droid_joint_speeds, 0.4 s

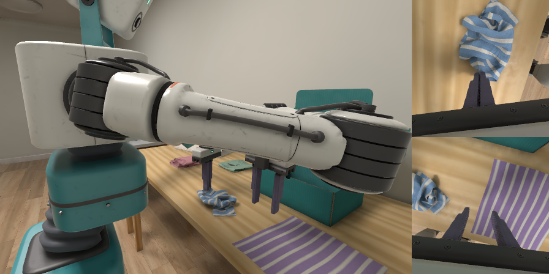R joints 75 45 -80 108 -99 88 53, 444 -177 95, 3 7 -100, 14 -99 -7, 54. L joints 75 32 -90 103 -104 86 0, 429 112 39, 0 0 -100, -95 -32 0, 2. Torso joints 373. Base. Camera 3 -558 405, 52 83 -20, 85 -53 0

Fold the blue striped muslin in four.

[-0.01, -0.25, -0.02, -0.07, -0.02, 0.05, 0.39, 0.69, 0.07, 0.17, 0.02, -0.10, 0.09, -0.02, -0.65, 0.96, 0.000, 0.000, 0.000, 0.000]
